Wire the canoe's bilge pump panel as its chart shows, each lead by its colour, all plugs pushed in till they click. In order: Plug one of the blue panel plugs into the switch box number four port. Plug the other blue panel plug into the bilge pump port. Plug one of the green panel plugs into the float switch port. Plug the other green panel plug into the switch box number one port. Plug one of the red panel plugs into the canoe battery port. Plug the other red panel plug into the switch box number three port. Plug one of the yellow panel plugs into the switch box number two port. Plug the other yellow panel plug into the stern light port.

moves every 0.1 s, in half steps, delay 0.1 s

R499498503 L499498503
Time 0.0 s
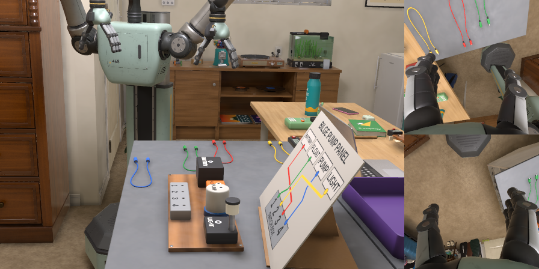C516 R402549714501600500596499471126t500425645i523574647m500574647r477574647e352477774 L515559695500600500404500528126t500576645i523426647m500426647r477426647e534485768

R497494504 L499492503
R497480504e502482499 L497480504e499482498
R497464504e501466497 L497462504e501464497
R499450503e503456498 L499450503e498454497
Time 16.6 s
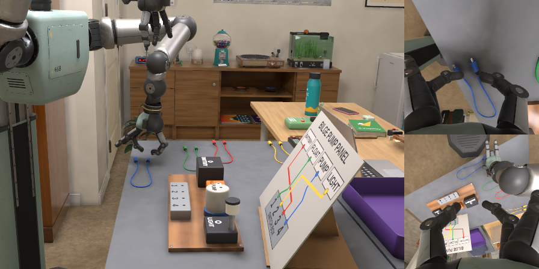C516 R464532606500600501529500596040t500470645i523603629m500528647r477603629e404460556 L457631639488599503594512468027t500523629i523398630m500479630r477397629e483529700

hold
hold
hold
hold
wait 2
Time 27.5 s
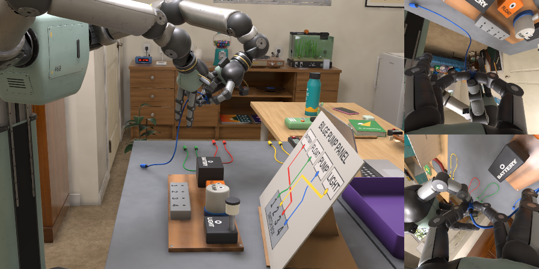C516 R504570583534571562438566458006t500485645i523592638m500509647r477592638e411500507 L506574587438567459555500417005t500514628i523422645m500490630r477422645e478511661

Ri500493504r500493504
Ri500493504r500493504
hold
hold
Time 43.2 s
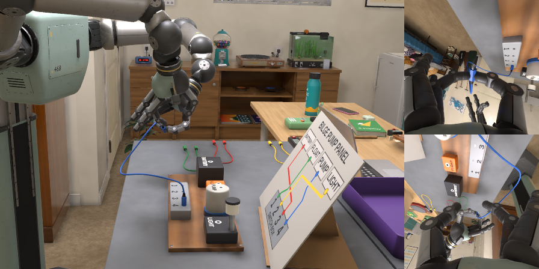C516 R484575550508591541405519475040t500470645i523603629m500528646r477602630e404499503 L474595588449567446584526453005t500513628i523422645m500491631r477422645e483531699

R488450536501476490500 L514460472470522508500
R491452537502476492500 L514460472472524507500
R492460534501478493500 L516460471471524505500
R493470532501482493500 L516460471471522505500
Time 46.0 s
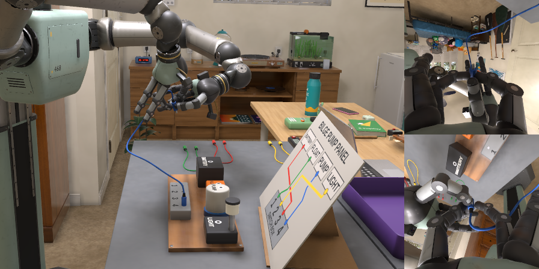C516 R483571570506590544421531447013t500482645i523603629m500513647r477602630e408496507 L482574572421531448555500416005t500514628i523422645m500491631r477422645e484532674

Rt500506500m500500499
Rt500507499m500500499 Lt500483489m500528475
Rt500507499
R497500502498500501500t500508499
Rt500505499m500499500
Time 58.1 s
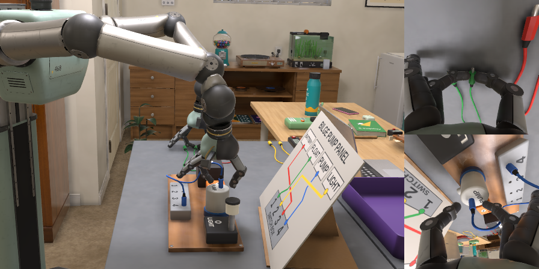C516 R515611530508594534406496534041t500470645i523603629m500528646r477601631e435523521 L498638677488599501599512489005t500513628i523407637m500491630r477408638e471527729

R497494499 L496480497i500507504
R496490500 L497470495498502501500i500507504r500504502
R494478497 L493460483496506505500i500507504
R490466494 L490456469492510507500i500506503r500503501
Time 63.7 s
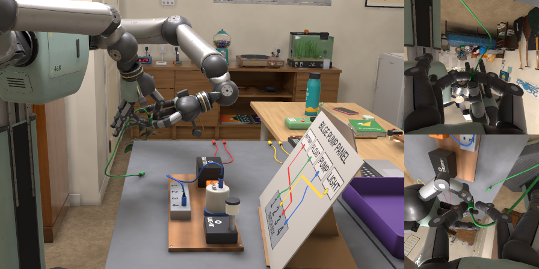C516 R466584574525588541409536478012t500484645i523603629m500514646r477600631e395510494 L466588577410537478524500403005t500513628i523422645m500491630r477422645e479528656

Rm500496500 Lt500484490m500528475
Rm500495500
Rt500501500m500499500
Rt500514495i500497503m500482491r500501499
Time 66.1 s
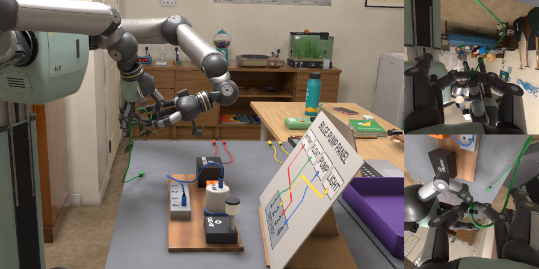C516 R466584575524588541409536478006t500486644i523578645m500509645r477578645e395509494 L466588577410537478524500403005t500514628i523422645m500491630r477422645e479528656

Lm500499500
L502500503t500501500
L506500506t500501500
R499498503 L518502508t500504499m500498499
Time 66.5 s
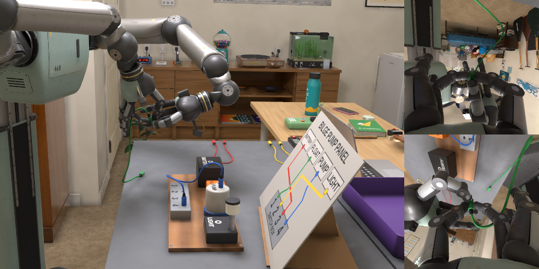C516 R466583575525588541409536478005t500486644i523578645m500509645r477578645e395509494 L467588577410537478524500403009t500515628i523422645m500489631r477422645e479528655

L529502511502500499500t500507500i500491495m500492499r500491495
L532502516505496497500t500508501i500486492m500490500r500486492
L529504518509490495500t500505501i500486492r500484491
L516508521514484492500i500488492r500485490
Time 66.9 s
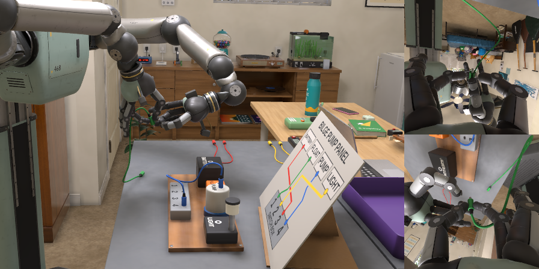C516 R466584575525588541409536478005t500486644i523578645m500509645r477578645e395509494 L473589579411538477526503403022t500521628i523412640m500481630r477412640e479527654

R499498503 L502512524517480490500i500490493m500499500r500489492
R509502500499504503500 L490512524521476488500i500492494
R522508494501508506500 L483514523524474486500i500494496r500496496
R542518488500514509500 L480514522526474485500i500496497
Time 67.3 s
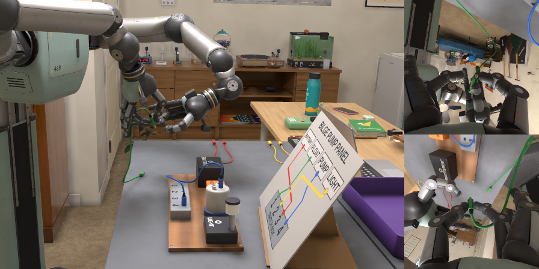C516 R468584574524588541408534481005t500486644i523578645m500509645r477578645e397510494 L473593584420551469544515411026t500523629i523400631m500479631r477399631e483527668

R559526483501520513500e548498524 L480514522526474485500
R575532478500526516500e559498531 L480514522524474486500
R585536475501530518500e570510539 L480514522524474486500
R590540472500532521500e572512542 L480514521524474486500
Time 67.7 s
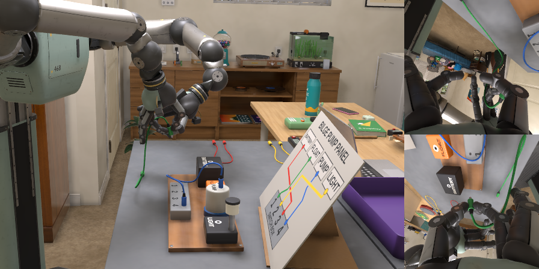C516 R484592569520591537403522498005t500486644i523578645m500509645r477578645e409510500 L470597588433565465563525426026t500523629i523397629m500479631r477398629e484531682

R592540471500534521500 L479514519524474486500
R591538474501534518500 L479516519524474486500
R587538474500530516500 L480514521524474486500
R576542476500526516500 L479514519524472486500
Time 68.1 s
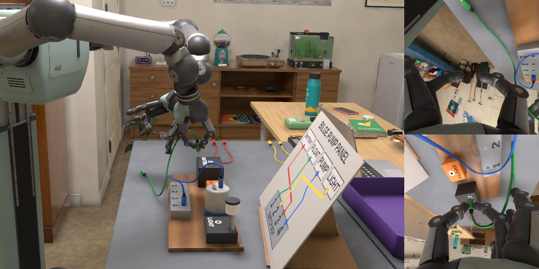C516 R502599563515593535402509519005t500486644i523578645m500509645r477578645e421513508 L466600592445576466577529443026t500523629i523397629m500479631r477398629e484532688

R561544482500522512500 L479516519526474485500
R542542488499516507500 L479516519526474485500
R523536492500510504500 L479514519524474486500
R507526496 L478514517525474488500
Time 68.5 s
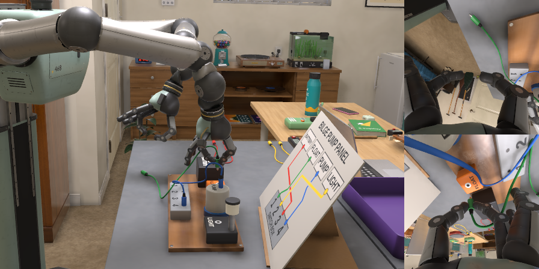C516 R514610559511594533406499534005t500486644i523578645m500509645r477578645e434521520 L462605597463589473591528468026t500523629i523397629m500479631r477398629e484530690

R500516500 L478516517527474487500
R498508501 L478516517526474485500
L479516516524474486500e499472466
L480516518524474486500e495462455
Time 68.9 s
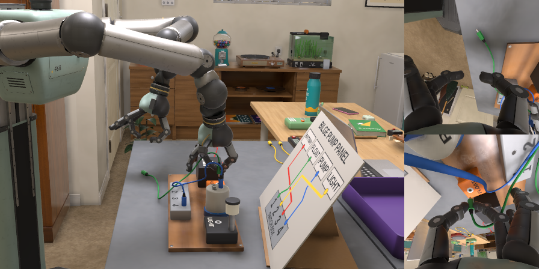C516 R514613558511594533406500534005t500486644i523578645m500509645r477578645e434522521 L459608600475595483597523489026t500523629i523397629m500479631r477398629e484528686

L480518518524474486500e493460451
L483526514519478489500e491470452
L486532512517484493500e494490457
L491534508510490494500e498510467
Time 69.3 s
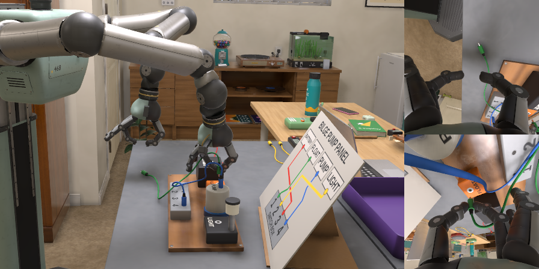C516 R514613558512594533406500534005t500486644i523578645m500509645r477578645e434522521 L456613603486599495598514510026t500523629i523397629m500479631r477398629e483520676

L496536505505494497500e500520479
L497528504
L498518501
L497508502
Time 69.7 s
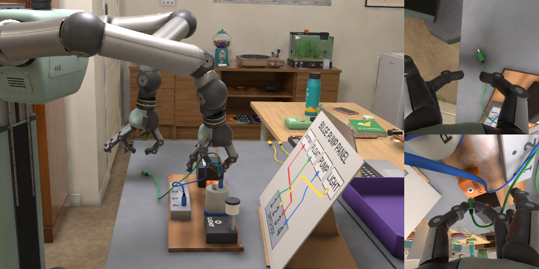C516 R515613558512594533406500534005t500486644i523578645m500509645r477578645e434522521 L455621604488599498598512514026t500523629i523397629m500479631r477398629e483524671

L497502502
hold
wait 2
R497502499
R497506499499500503500
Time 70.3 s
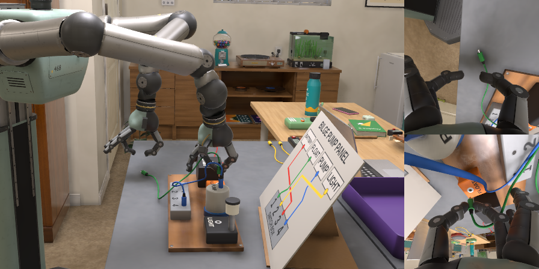C516 R515613558512594533406500534005t500486644i523578645m500509645r477578645e434522521 L455621604488599498598512514026t500523629i523397629m500479631r477398629e483524671

R497510499500500504500
R498510501
R496510500501500502500
R497510499501500502500
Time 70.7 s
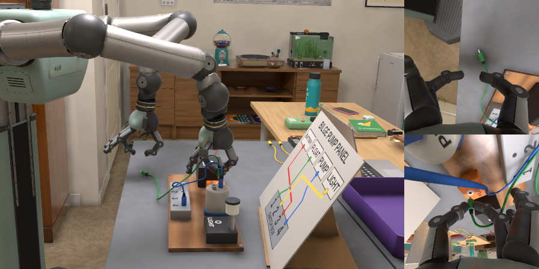C516 R514615558510594533406498534005t500486644i523578645m500509645r477578645e435523522 L455621604488599498598512514026t500523629i523397629m500479631r477398629e483524671

R497510499501500502500
R498508501
R497508502
R497510502
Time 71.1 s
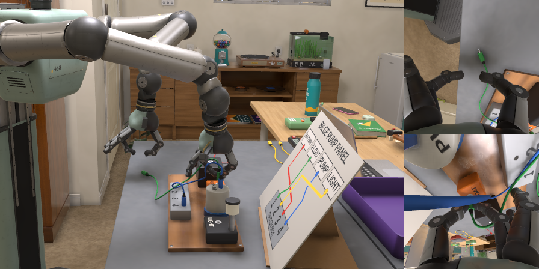C516 R514617558508594534406496534005t500486644i523578645m500509645r477578645e436525522 L455621604488599498598512514026t500523629i523397629m500479631r477398629e483524671

R498510501
R498512501
R497514502
R497516502
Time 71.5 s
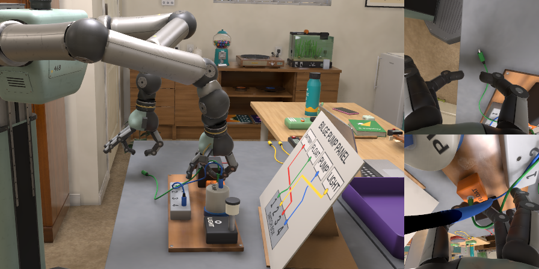C516 R514619558509594534406497534005t500486644i523578645m500509645r477578645e436526523 L455621604488599498598512514026t500523629i523397629m500479631r477398629e483524671

R497518499
R497520499
R496522500
R497520502
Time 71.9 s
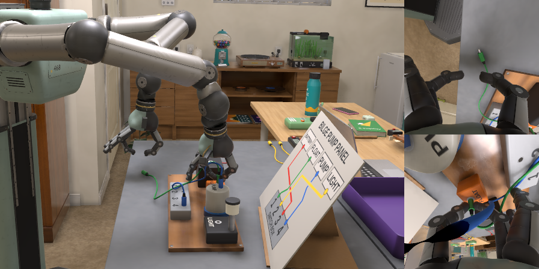C516 R514620558509594534406497534005t500487643i523578645m500510645r477578645e437527523 L455621604488599498598512514026t500523629i523397629m500479631r477398629e483524671

R497520502
R497522502
R498500501500500500500
hold
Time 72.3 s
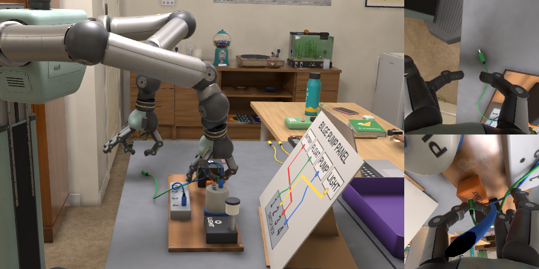C516 R515621558509594534406497534005t500487643i523578645m500510645r477578645e437527523 L455621604488599498598512514026t500523629i523397629m500479631r477398629e483524671

R498502501
hold
hold
hold
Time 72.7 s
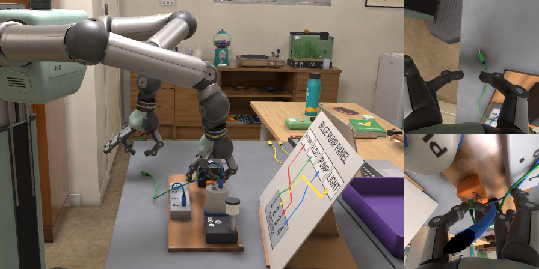C516 R514620558509594534406497534005t500487643i523578645m500510645r477578645e436527522 L455621604488599498598512514026t500523629i523397629m500479631r477398629e483524671

R497500502498500501500
hold
hold
L499502503500496500500
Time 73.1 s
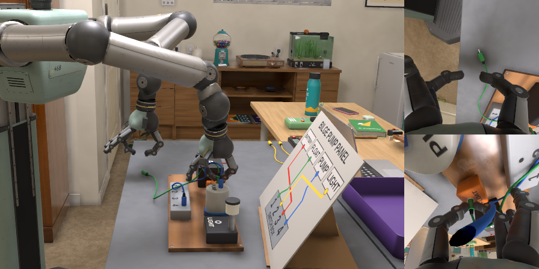C516 R514620558508594534406496534005t500487643i523578645m500509645r477578645e436527523 L455621604488599498598512514026t500523629i523397629m500479631r477398629e483524671

L500504504500492500500
L501506506500484500500
L500508509503478501500
L502512512503472501500
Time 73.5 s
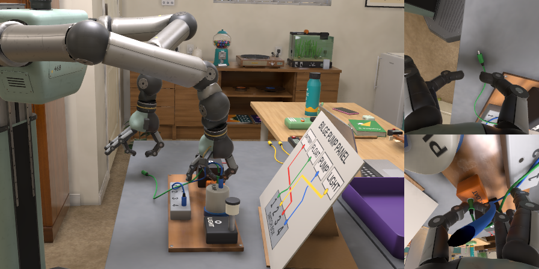C516 R514620558509594534406496534005t500487643i523578645m500509645r477578645e436527523 L456622605488599498597512523026t500523629i523397629m500479631r477398629e483525673

L504516511503468501500
L505518513503466501500
L504518511503468501500
L501522511501472502500
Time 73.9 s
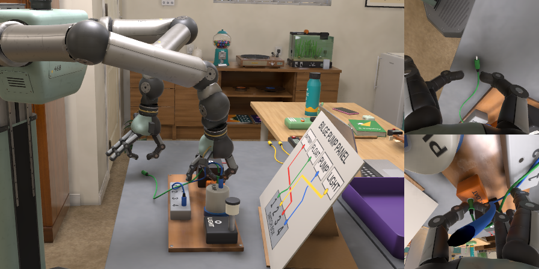C516 R514620558509594534406496534005t500487643i523578645m500509645r477578645e436527523 L457626607488599497588512545026t500523629i523397629m500479631r477398629e484529675

L500524509501478502500
L499526507500486500500
L500526504502492499500
L501520502
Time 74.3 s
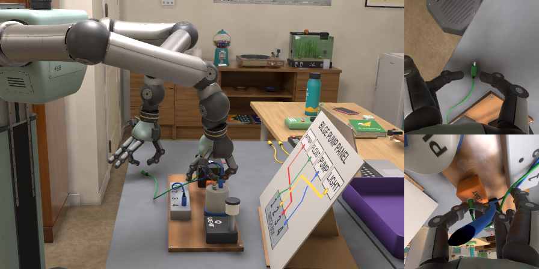C516 R514620558509594534406496534005t500487643i523578645m500509645r477578645e436527523 L457631609488599496581513557026t500523629i523397629m500479631r477398629e484534677

L498512501500498500500
hold
L499500503
hold
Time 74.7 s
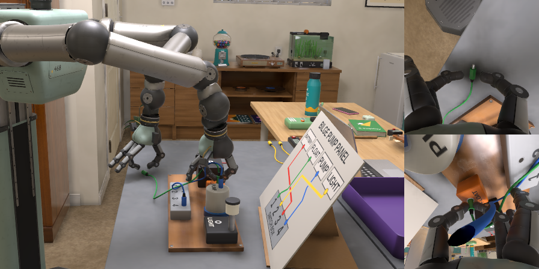C516 R514620558509594534406496534005t500487643i523578645m500509645r477578645e436527523 L457634609488599496580512559026t500523629i523397629m500479631r477398629e484536677

hold
hold
hold
L497498499
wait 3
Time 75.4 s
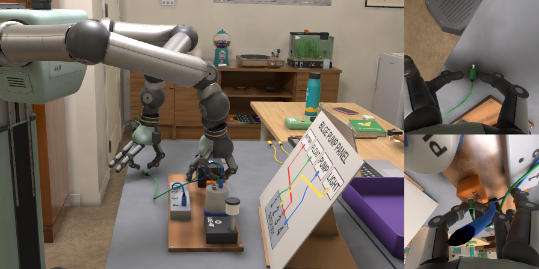C516 R514620558509594534406496534005t500487643i523578645m500509645r477578645e436527523 L457634609488599496580512559026t500523629i523397629m500479631r477398629e484536677

L498502501
L497506499
L497508499
L497508499
L498508501
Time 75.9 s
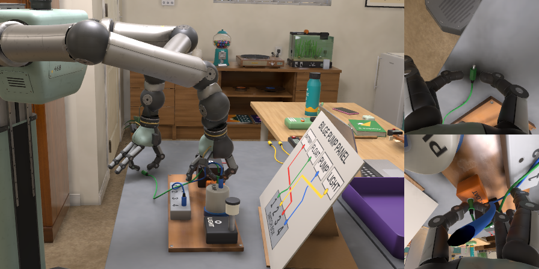C516 R514620558509594534406496534005t500487643i523578645m500509645r477578645e436527523 L457635608488599496580512559026t500523629i523397629m500479631r477398629e484537676

L498510501
L498510501
L498510501e500500496
L498508501499500498500
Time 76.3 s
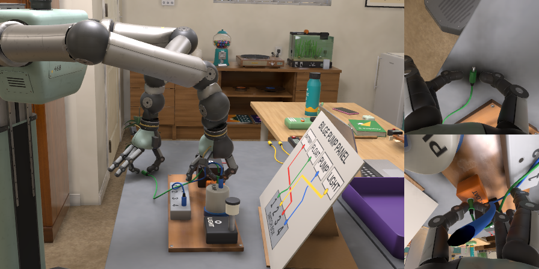C516 R514620558509594534406496534005t500487643i523578645m500509645r477578645e436527523 L457638608487599496580512558026t500523629i523397629m500479631r477398629e484538676

R498498501 L498498501500500500500
hold
hold
hold
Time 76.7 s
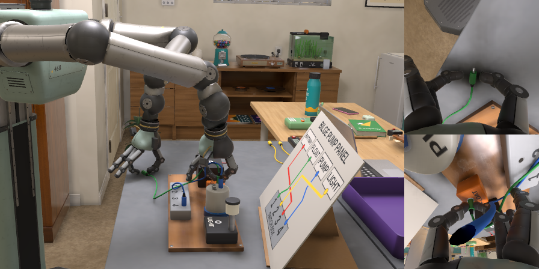C516 R514620558508594534406496534005t500487643i523578645m500510645r477578645e437527523 L457638608488599496580512558026t500523629i523397629m500479631r477398629e484537676

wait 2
Rr500499500 L498500501499500498500
Rt500524487i500503499m500463475r500502499 Lt500496500m500504500
Rt500508496i500510495m500484491r500511494 Lt500495500m500505500
Rt500490501i500518490m500510500r500521488 Lm500505500
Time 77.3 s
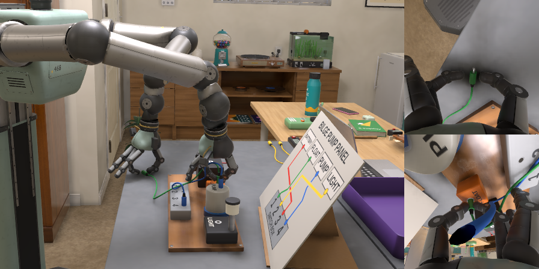C516 R514620558508594534406496534006t500486643i523582643m500510646r477581643e437527523 L457638608488599496580512558021t500520629i523397629m500482631r477398629e484537676

Rt500484501i500515491m500518501r500517489 Lt500497500m500505500
Rt500483501i500513491m500520501r500513491 Lt500497500m500505500
Rt500489501i500509493r500507494 Lt500497500m500505500
R497498502t500495500m500509500 L499498503t500497500m500505500
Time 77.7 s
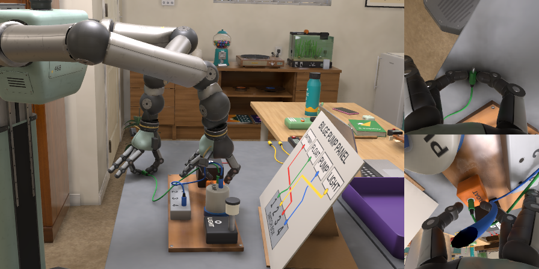C516 R515620558508594534406496534036t500472644i523598633m500526646r477599632e437527523 L457638608488599496580512558013t500517629i523397629m500487631r477398629e484537676

Rt500499500 Lt500496500m500505500
Lt500501500m500501500
Rm500501500 Lt500494496i500502501m500511493r500502502
Rm500499500 Lt500487491i500504504m500521484r500505504
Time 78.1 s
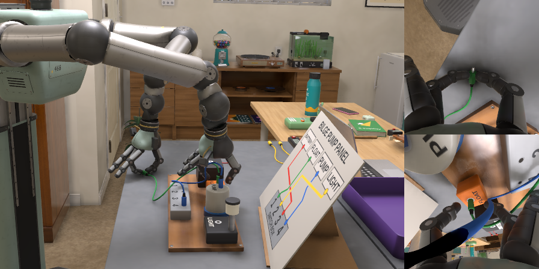C516 R514620558508594534406496534044t500470645i523602630m500532646r477602629e436527523 L457638608488599496580512558009t500516629i523398629m500489631r477398629e484537676

Rm500498501 Lt500482487i500506505m500527478r500506505
Li500506505m500525479r500506505
Rm500498500 Lt500482488i500506505m500527478r500506505
Rm500498500 L498496501500502500500i500506505r500507505
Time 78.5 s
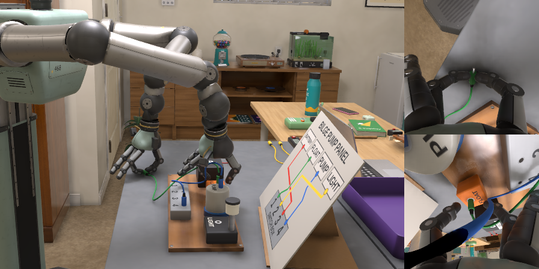C516 R514620558508594534406496534043t500470645i523602630m500530647r477602629e436527523 L457638608488599496580512558006t500514628i523404635m500491630r477404634e484537676

L498490501i500507505r500507504
L500480500t500482488i500505503r500507504
Rm500499500 L499470498497502499500i500503502r500507504
R498494501 L501460497494506501500i500503502r500507504
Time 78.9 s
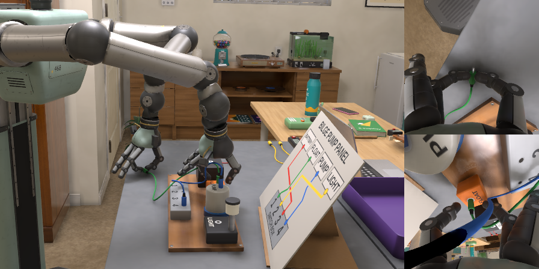C516 R514620558508594534406496534041t500470645i523602630m500529647r477602629e436527523 L457635608488599496581512558005t500514628i523411640m500491630r477413640e484536676

R497488502 L503456494489510501500i500504502m500528477r500507504
R496478497 L509458488482514501500i500502501r500507503
R493468495 L514462483478520501500i500502501
R487454493501494497500 L516466480476524502500i500503502
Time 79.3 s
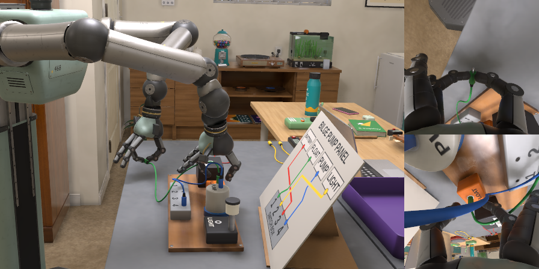C516 R514617557509594534406496534041t500470645i523602630m500528647r477602629e436525522 L459627606487598487585518549005t500514628i523414642m500491630r477421644e484532681

R481446495500488496500 L516468480474526503500
R476448495502484495500 L518470479471526502500
R473454501501482493500 L518470479471526502500i500500499
R472458504501480493500 L518470479471526502500
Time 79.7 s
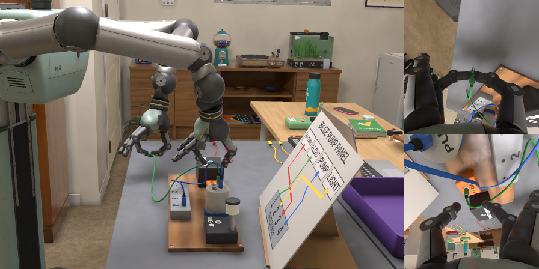C516 R510606556509593535403501524040t500470645i523602630m500528647r477602629e430518517 L463619600479593469593528524005t500514628i523418644m500491630r477423645e484532693

R471460505501478493500 L518470479471524502500i500500499
R469462506502476492500 L518472479471524502500i500504502
R468462509501476490500 L517470477471526502500
R468462509501476490500 L517470477471526502500
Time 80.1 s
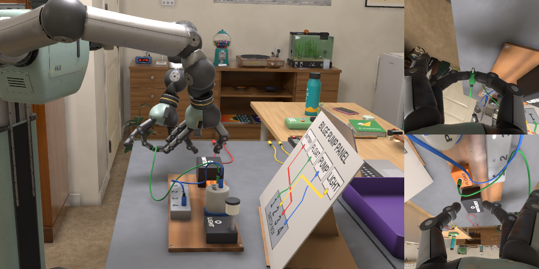C516 R504598557509592537400507507040t500470645i523602630m500528647r477602629e425513512 L467613594470584455594533499005t500514628i523420644m500491630r477423645e483534700

R470462508501476490500 L518472479473526501500
R468462509502476492500 L518472479471526502500
R468462509501476493500 L517472477471526502500e500502496
R468462509500474491500 L517472477471524502500
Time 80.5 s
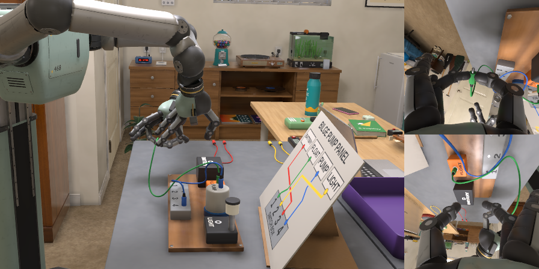C516 R497589559509591539402514489040t500470645i523602630m500528647r477602629e419508509 L471607589459573446591532474005t500514628i523421645m500491630r477423645e483535701

R467464507501474490500 L517470477473524501500
R467462507502474492500 L517472477472526504500
R470462508502476492500 L517472477472526504500
R471464509501476490500 L517472477471524502500
